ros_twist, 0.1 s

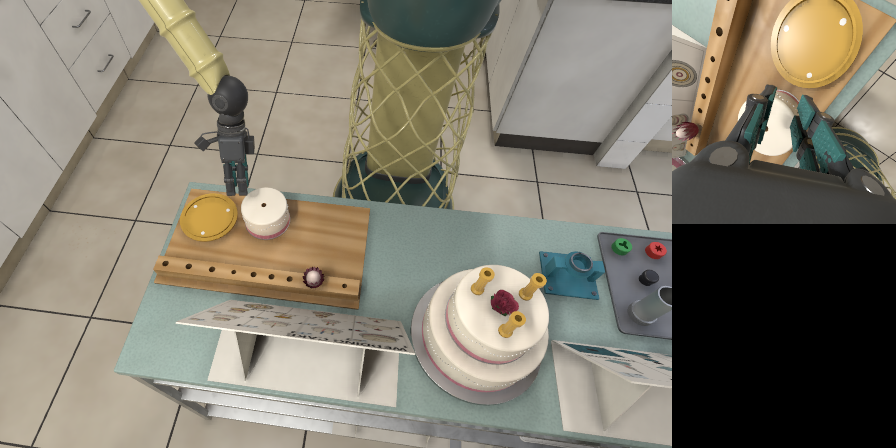R 572 -417 133, 33 0 -94, -91 -25 -32, 31. Camera 1182 -50 991, -53 -10 -84, -18 98 -1

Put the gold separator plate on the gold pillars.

twist: {linear: {x: -0.081, y: -0.203, z: -0.080}, angular: {x: 0.16, y: -0.01, z: -0.58}}
gripper: {position: 0.031}
